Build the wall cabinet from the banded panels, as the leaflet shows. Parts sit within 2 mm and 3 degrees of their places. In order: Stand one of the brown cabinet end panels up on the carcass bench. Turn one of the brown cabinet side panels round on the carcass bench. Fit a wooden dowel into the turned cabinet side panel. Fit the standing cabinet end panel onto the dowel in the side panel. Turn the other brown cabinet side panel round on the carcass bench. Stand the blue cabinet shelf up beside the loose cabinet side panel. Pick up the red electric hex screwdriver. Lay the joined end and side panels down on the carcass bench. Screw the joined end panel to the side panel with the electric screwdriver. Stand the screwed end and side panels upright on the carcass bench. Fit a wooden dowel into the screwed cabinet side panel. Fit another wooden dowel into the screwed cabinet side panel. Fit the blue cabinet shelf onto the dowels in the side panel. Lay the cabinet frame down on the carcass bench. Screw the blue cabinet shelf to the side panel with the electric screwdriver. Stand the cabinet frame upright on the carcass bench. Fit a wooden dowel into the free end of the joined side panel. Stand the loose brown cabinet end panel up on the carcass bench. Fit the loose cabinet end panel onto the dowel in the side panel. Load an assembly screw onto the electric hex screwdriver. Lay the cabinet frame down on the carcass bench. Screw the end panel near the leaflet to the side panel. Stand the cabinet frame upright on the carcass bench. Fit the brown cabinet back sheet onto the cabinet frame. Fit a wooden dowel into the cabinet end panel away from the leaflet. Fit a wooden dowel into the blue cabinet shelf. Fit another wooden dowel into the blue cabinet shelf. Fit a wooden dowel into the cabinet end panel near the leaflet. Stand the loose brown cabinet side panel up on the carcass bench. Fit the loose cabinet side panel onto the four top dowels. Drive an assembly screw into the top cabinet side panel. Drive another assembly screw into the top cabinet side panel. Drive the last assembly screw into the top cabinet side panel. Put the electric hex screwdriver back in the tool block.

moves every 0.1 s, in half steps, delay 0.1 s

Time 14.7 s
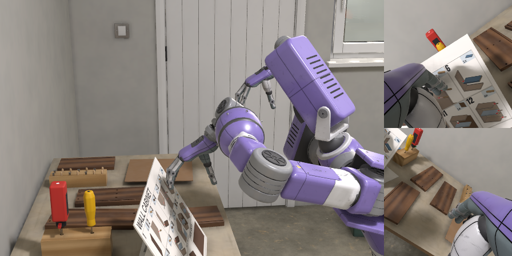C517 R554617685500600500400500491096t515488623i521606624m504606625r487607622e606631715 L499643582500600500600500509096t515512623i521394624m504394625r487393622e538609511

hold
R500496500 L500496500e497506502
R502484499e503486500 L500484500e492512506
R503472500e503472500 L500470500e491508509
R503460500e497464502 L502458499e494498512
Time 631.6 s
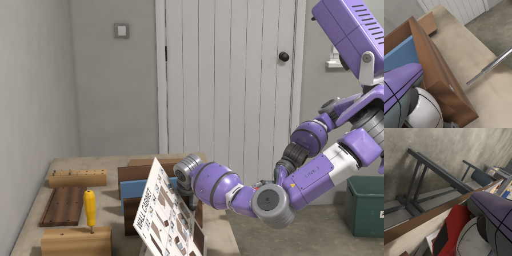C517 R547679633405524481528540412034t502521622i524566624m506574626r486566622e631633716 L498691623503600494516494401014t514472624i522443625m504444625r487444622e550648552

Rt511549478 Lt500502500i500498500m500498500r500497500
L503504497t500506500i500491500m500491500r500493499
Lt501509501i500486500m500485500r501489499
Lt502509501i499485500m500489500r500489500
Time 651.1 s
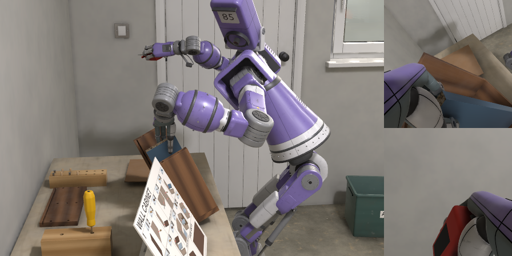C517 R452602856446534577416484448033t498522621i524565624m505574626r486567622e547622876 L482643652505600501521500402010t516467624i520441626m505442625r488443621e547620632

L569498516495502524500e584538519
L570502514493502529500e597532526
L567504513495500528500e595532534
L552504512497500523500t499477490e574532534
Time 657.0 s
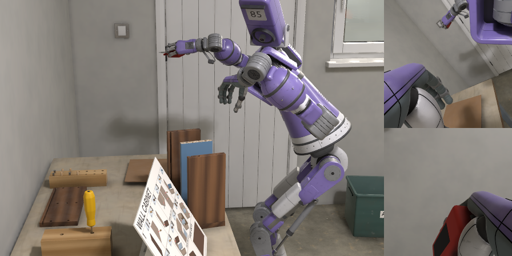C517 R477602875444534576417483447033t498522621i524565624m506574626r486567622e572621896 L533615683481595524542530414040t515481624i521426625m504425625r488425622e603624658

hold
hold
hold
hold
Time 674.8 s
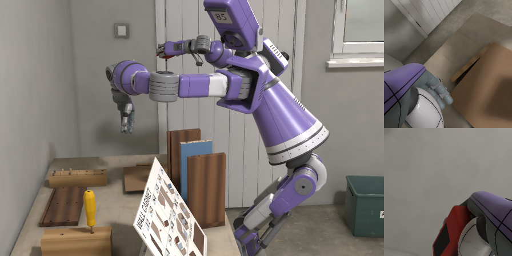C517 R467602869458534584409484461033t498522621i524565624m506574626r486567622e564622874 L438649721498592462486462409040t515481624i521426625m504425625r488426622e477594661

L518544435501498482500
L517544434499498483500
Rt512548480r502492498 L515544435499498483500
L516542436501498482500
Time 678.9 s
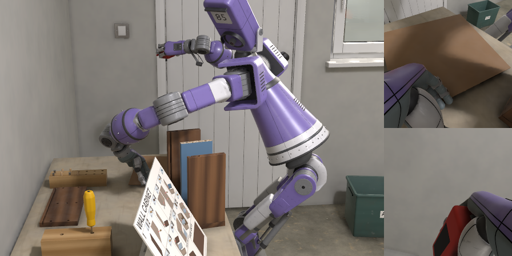C517 R468602869458534584409484461033t498522621i524565624m506574626r486567622e564622874 L457690696539585464476472407040t515481624i521426625m504425625r488424621e482610654

L506494508
L503488500r499499501
L502480496
L502466499
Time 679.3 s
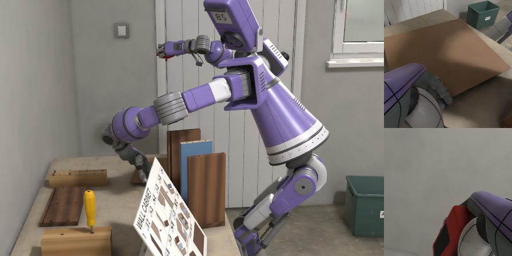C517 R468602869458534584409484461033t498522621i524565624m506574626r486567622e564622874 L458688697540585464476472407040t515481624i521426625m504425625r488424622e482610654

L500454503r500501500
L499456506e503480495
L499466506
L500482503r500501500
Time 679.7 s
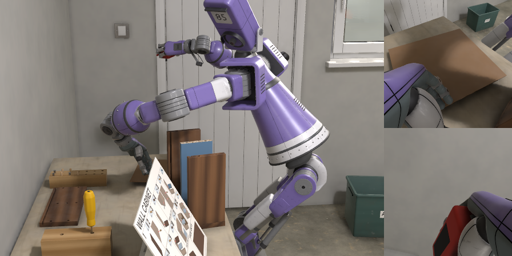C517 R468602869458534584409484461033t498522621i524565624m506574626r486567622e564622874 L458679698539585465476472407040t515481624i521426625m504425625r487424622e484607652

hold
hold
L504500522497496502500
L507498548491490505500
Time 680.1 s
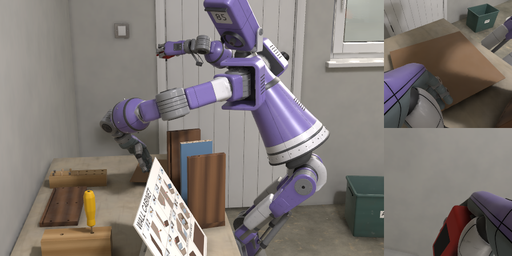C517 R468602869458534584409484461033t498522621i524565624m506574626r486567622e564622874 L458678699540585464476472407040t515481624i521426625m504425625r487425622e484606652

L511496575486486508500
L516496594485482510500
L517496603483480511500e460488549
L517496609481478512500e454484561
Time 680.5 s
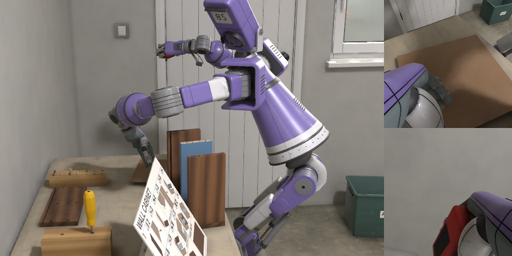C517 R468602869458534584409484461033t498522621i524565624m506574626r486567622e564622874 L460677716539583460489461409040t515481624i521426625m504425625r487425622e479606657

L517496609481478512500e455486569
L518496608483478511500e454488581
L517496609483478511500e456486593
L517496609483478511500e461488602
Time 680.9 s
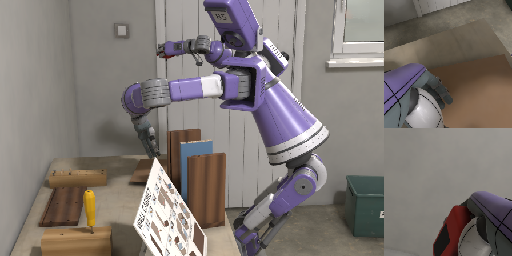C517 R468602869458534584409484461033t498522621i524565624m506574626r486567622e564622874 L464676740539580454507448415040t515481624i521426625m504425625r487425622e469602673

L517498606483478511500e469488606
L515504600483480511500e477494607
L512524577489484509500e487508587
L509546547494490505500e494520558
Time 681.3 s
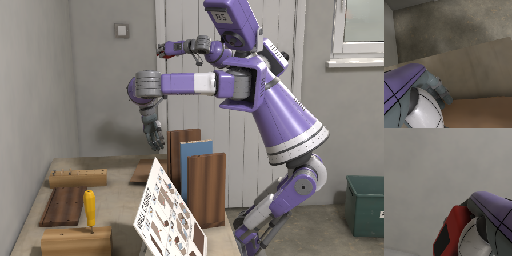C517 R468602869458534584409484461033t498522621i524565624m506574626r486567622e564622874 L468677763540576449524438425040t515481624i521426625m504425625r487425622e462600696

L504548518497496502500
L501540504
L500522500
hold
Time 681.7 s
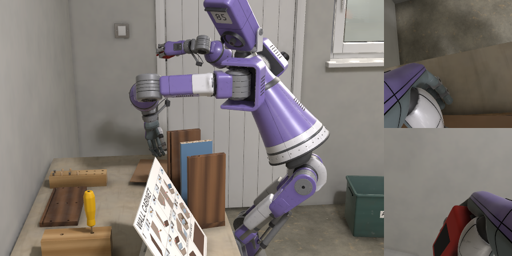C517 R468602869458534584409484461033t498522621i524565624m506574626r486567622e564622874 L468686767540576449527437428040t515481624i521426625m504425625r487425622e461605705

hold
hold
L499508498
L499516498500498500500
L502518499
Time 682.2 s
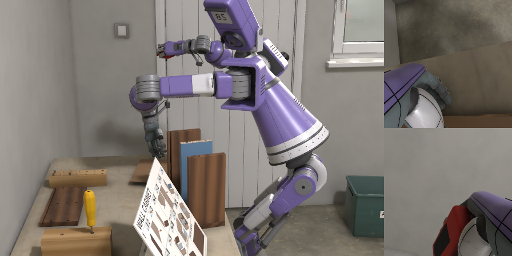C517 R468602869458534584409484461033t498522621i524565624m506574626r486567622e564622874 L468688767540576449527437427040t515481624i521426625m504425625r487425622e461606705

L500516500
hold
hold
hold
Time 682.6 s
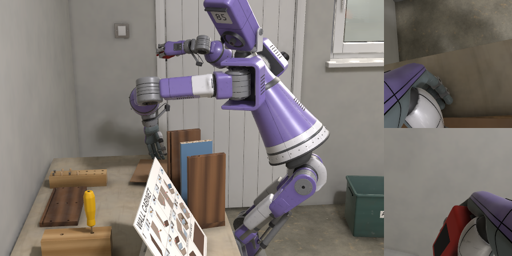C517 R468602869458534584409484461033t498522621i524565624m506574626r486567622e564622874 L468691767541576449528437428040t515481624i521426625m504425625r487425622e461608706

L502502499
L502504499
L500506500
L500506500
L500508500
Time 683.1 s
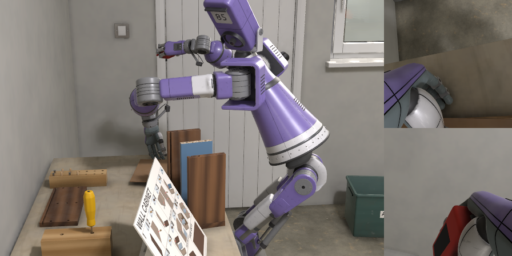C517 R468602869458534584409484461033t498522621i524565624m506574626r486567622e564622874 L468691767541576449528437428040t515481624i521426625m504425625r487425622e461608706

L500508500
L502498499
hold
Lm501498500
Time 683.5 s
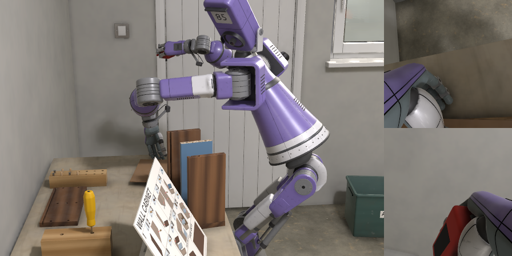C517 R468602869458534584409484461033t498522621i524565624m506574626r486567622e564622874 L468692767540576449528437427040t515481624i521426625m504426625r487425622e461608706

hold
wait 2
L498500491
L498500484m499500500
L499500483
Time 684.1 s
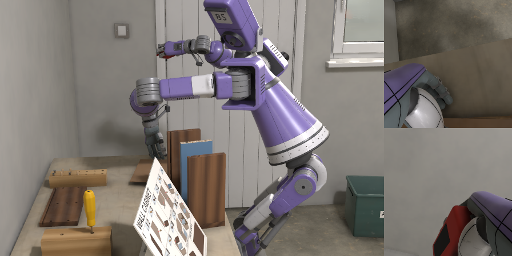C517 R468602869458534584409484461033t498522621i524565624m506574626r486567622e564622874 L468692766541576449528437428040t515481624i521426625m505425625r487425622e461608705

L499500483
L499500483m500500501
L498498484
L497490490495500497500
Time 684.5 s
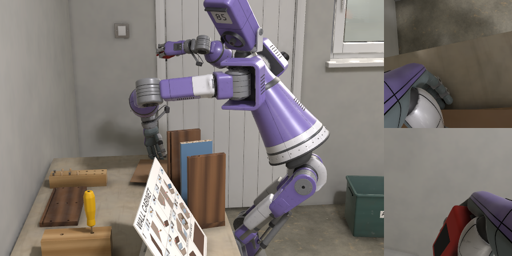C517 R468602869458534584409484461033t498522621i524565624m506574626r486567622e564622874 L468692763541576449528437427040t515481624i521426625m504426625r487425622e461608702

L499482498488500494500
L499476506481502495500m500500499r500501499
L498474504475506491500
L497474505471508489500
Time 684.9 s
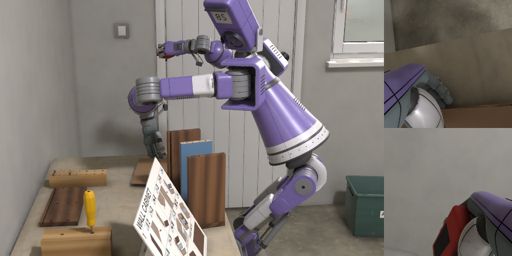C517 R468602869458534584409484461033t498522621i524565624m506574626r486567622e564622874 L467688761543570443525430433040t515481624i521426625m504426626r487424622e461607705

L497474505470510491500r500501500
L498478504474508493500
Rt512548480i496477490r503492498 L500484503481506495500
L501492502490504497500
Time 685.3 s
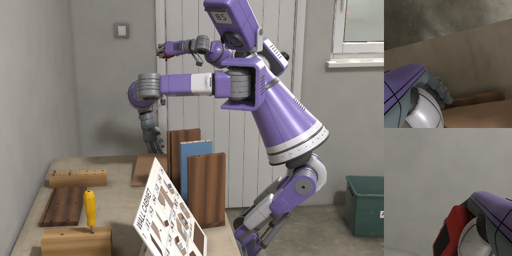C517 R468602869458534584409484461033t498522621i524565624m506574626r486567622e564622874 L467682762543553427516416448040t515481624i521426625m504426625r487425621e462606717

hold
L500498500
hold
L500500500
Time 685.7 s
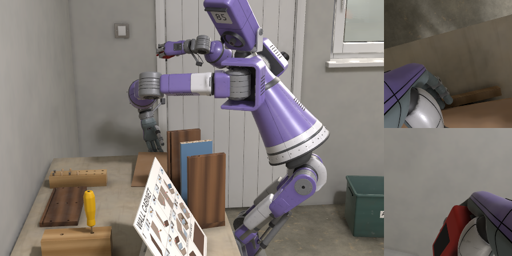C517 R468602869458534584409484461033t498522621i524565624m506574626r486567622e564622874 L467681762542549424514414451040t515481624i521426625m504426625r487425621e462606720

hold
L502498499497504500500r501502500
L502492496496512501500e501488514
L501490494492518503500
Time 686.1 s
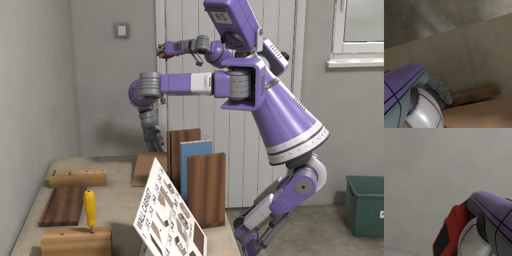C517 R467602869458534584409484461033t498522621i524565624m506574626r486567622e564622874 L467680762540548422512413452040t515481624i521426625m504426625r488425622e462606720

L502488493491522505500r500501500
L504486492492522503500
L504486492491522502500
L501486492490524503500
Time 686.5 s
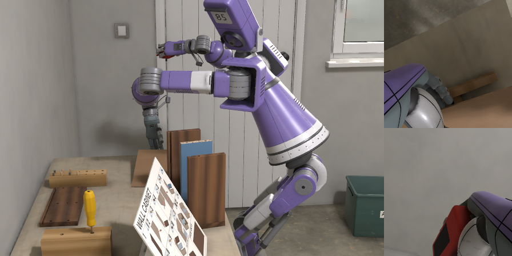C517 R468602869458534584409484461033t498522621i524565624m506574626r486567622e564622874 L467677760526544414507411456040t515481624i521426625m504425625r488425622e463603723

L501486492491524505500
L503488490492524503500
L504488489491524502500r499501500
L503488490491520502500
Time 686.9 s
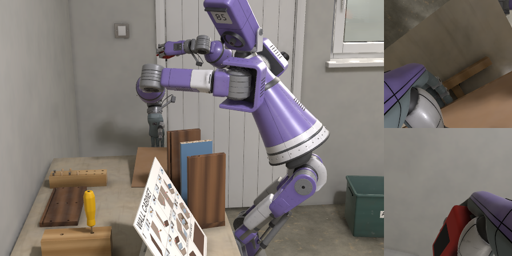C517 R468602869458534584409484461033t498522621i524565624m506574626r486567622e564622874 L467674757509539408502408461040t515481624i521426625m504425625r488425622e463600726

L502488493492518503500e504484512
L501492494494512502500e503486508
Lr500499500
hold
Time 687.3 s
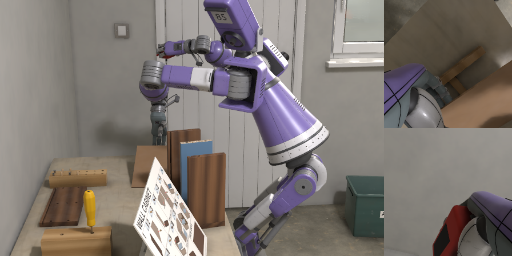C517 R468602869458534584409484461033t498522621i524565624m506574626r486567622e564622874 L466672756497534406499406466040t515481624i521426625m504425625r487426622e464598728

hold
L500500500503500500500t500495500m500504500r501505500
hold
L502498499506500501500i500499500m500499500r500505500
L500498497t500496500i500499500m500498500r500501500
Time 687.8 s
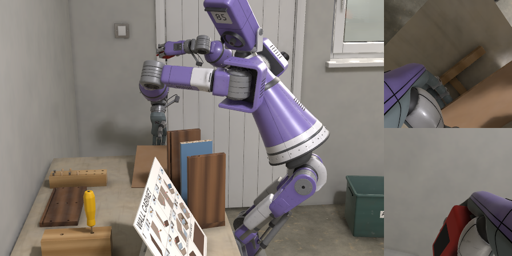C517 R468602869458534584409484461033t498522621i524565624m506574626r486567622e564622874 L466672756497535406499406465036t515477624i521426625m504428625r488428622e464598728

L500500497504500499500
Rt510548479 L502500499504500499500t500497500
L502500499506498501500t500497500
L499500498t499497500
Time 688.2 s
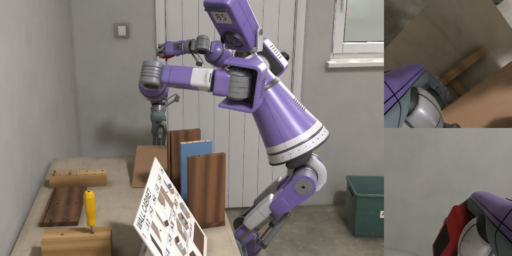C517 R468602869458534584409484461033t498522621i524565624m506574626r486567622e564622874 L466672756497539408499408461033t516474624i521425625m504426625r488428622e463597726

L499500498503500500500t499497500
L502500499504500499500t500497500
L502500499504500499500t500497500
L500498497506500501500t500497500
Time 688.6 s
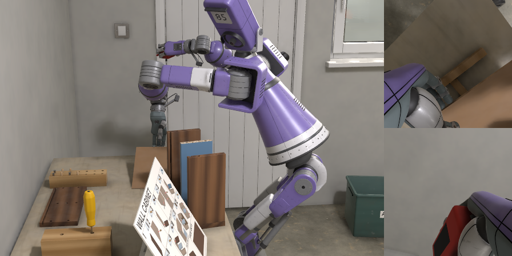C517 R468602869458534584409484461033t498522621i524565624m506574626r486567622e564622874 L466672755498542409499409459030t515470624i521424625m504425625r488429622e463597724

hold
L499500498503498500500t500497500
Lt500497500
Lt500497500
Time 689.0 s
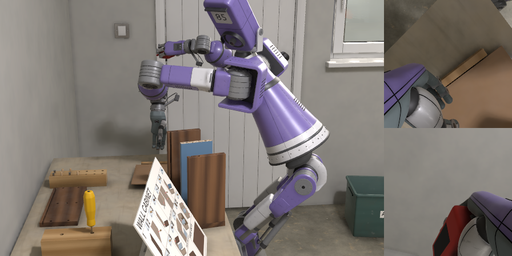C517 R468602869458534584409484461033t498522621i524565624m506574626r486567622e564622874 L466672755498544410500410456027t515467624i521424625m504425625r488429622e462596722

Lt500497500
Lt500497500
Lt500497500
Lt500497500
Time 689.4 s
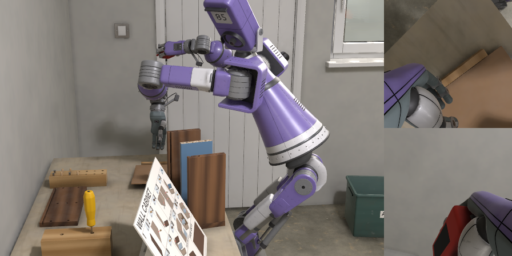C517 R468602869458534584409484461033t498522621i524565624m506574626r486567622e564622874 L466672755499544410500410456023t515463624i521424625m504425625r488429622e462596722

Lt500497500
Lt500497500
Lt500497500
Lt500499499i500502500m500502500r500501500
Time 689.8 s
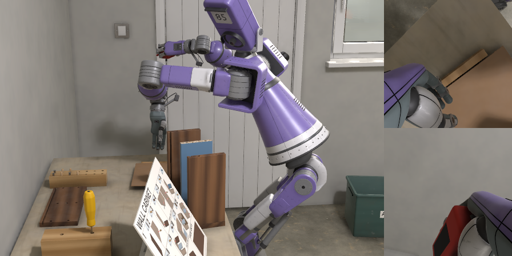C517 R468602869458534584409484461033t498522621i524565624m506574626r486567622e564622874 L466672755499544410500410456019t515459624i521424625m504425625r488429622e462596722

Lt500493497i500506499m500504499r500502499
Lt499499500i500505500m500505500r500506500
Li500504500m500504500r500505500
Li500503501m500504501r500505500
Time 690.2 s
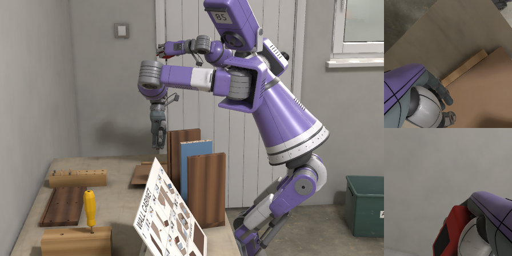C517 R468602869458534584409484461033t498522621i524565624m506574626r486567622e564622874 L466672755499544410500410456010t515455623i521429625m504429625r488432621e462596722

Li500504500m500504500r500505500
Li500505500m500505500r500505500
Li500505500m500505500r500505500
Li500505500m500505500r500505500
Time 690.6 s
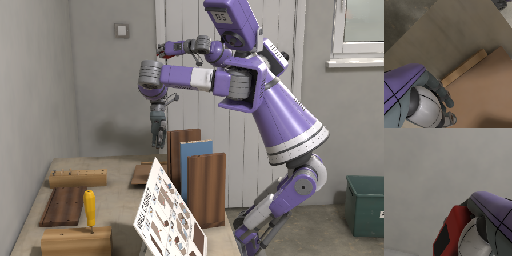C517 R468602869458534584409484461033t498522621i524565624m506574626r486567622e564622874 L466672755499544410500410456008t515457624i521434625m504434625r488439622e462596722

Li500505500m500505500r500505500
Li500505500m500505500r500505500
Lt500501500i500505500m500505500r500505500
Li500505500m500505500r500504500
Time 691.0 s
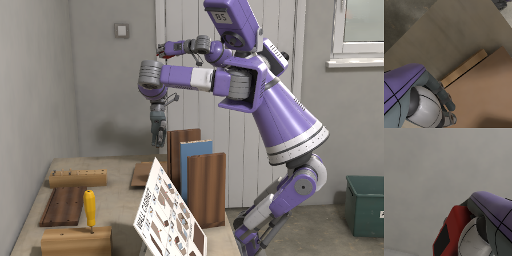C517 R468602869458534584409484461033t498522621i524565624m506574626r486567622e564622874 L466672755499544410500410456002t515457624i521440625m504441625r488445622e462596722

Li500505500m500505500
Li500506500m500505500
Lt501498499i500503499m500501499
Lt501489496i500506497m500503498
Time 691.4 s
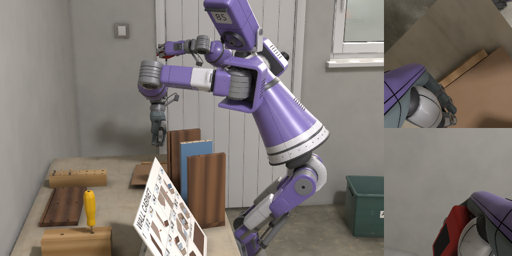C517 R468602869458534584409484461033t498522621i524565624m506574626r486567622e564622874 L466672755499544410500410456000t515458624i521446626m504447626r488449622e462596722

Lt502481493i499509496m501504498
R502494499 L500496500t502488496i499506498m500503499e499506496
R502480499e495494497 L500482500501500502500t501498500i500502499m500500501e498522481
R502462499501500502500e492484493 L500466500e499528473
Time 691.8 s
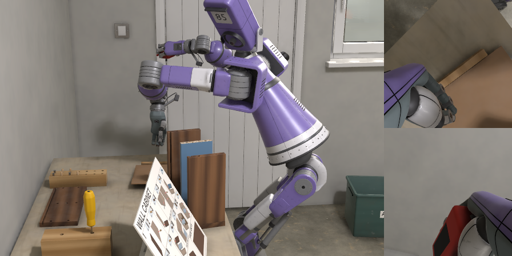C517 R468601869458534584409484461033t498522621i524565624m506574626r486567622e564622874 L466672755498544410500410456000t514454623i521446626m504448625r488449622e462597721

R502448499e491476492 L499452498i500502499e505526473
R502446499e490470490 L499448498m500501499e510518480
R502450499e493466491 L500452500e513512487
R500464500e498468491 L502462499e517514492
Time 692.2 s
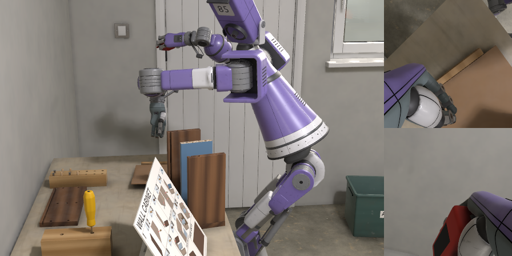C517 R468591869458533584409483461033t498522621i524565624m506574626r486567622e562617872 L466662755498545411500411455000t515456624i521445625m504448625r488449622e463601716

R498480501e507474489 L502480499e522518496
R497498500499500498500 L502498499499502498500e519526498
hold
hold
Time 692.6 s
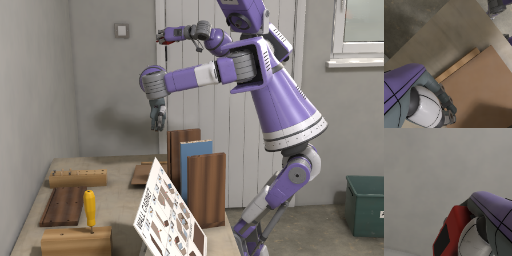C517 R468586869458534584409483461033t498522621i524565624m506574626r486567622e563611870 L466657755498545411500411455000t515456624i521445625m504448625r488449622e467605715

R502494499
hold
B499501501
R500498500 L500500500 B496506506
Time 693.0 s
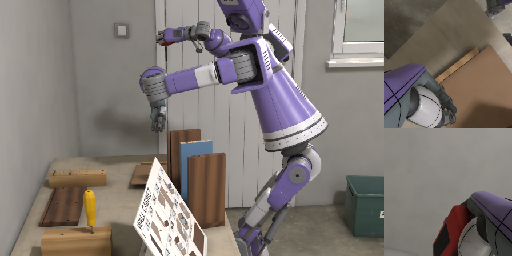C517 R468587869458534584409484461033t498522621i524565624m506574626r486567622e563612870 L466657755498545411499411455000t515455624i521445625m504448625r488449622e467606715

B490513513
B484520520
B480526526
B477530530
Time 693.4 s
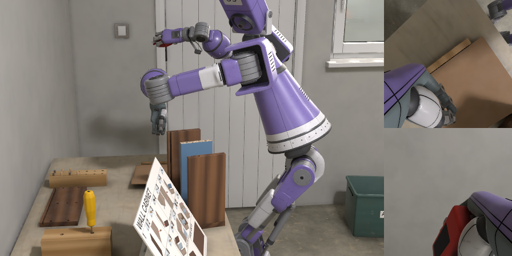C517 R465587856454534582411484457033t498522621i524565624m506574626r486567622e561612864 L469657743502545410501410456000t515455624i521445625m504448625r488449622e471606705

B476530530
B479527527
B482523523
L500500504 B487516517
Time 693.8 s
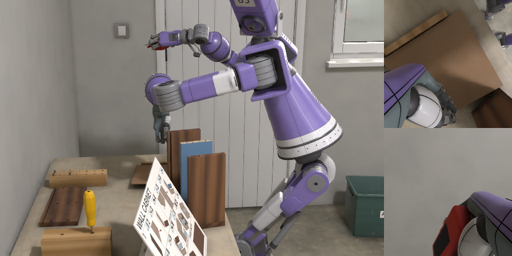C517 R461586830447534578415484449033t498522621i524565624m506574626r486567622e556612847 L475657717510545411506411455000t515455624i521445625m504448625r488449622e480606680

B494508509
hold
hold
hold
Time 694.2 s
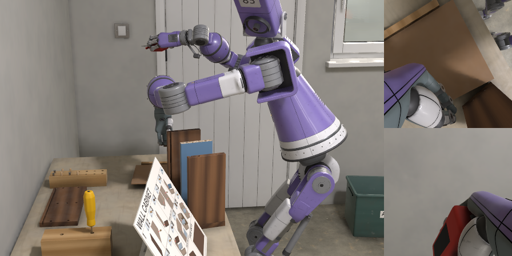C517 R460586824445534576417484447033t498522621i524565624m506574626r486567622e554612840 L477657711512545411507411456000t515455624i521445625m504448625r488449622e485606672

hold
hold
hold
hold
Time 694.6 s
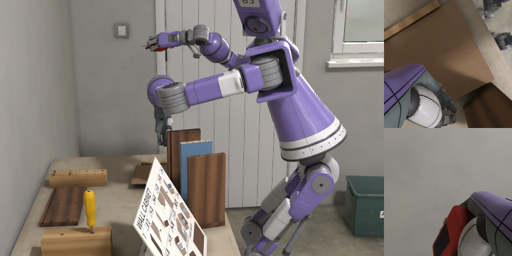C517 R460586824445534576417484447033t498522621i524565624m506574626r486567622e554612841 L477657712512545411506411456000t515455624i521445625m504448625r488449622e484606672

hold
Le494472501
Le487444505
Le487434509
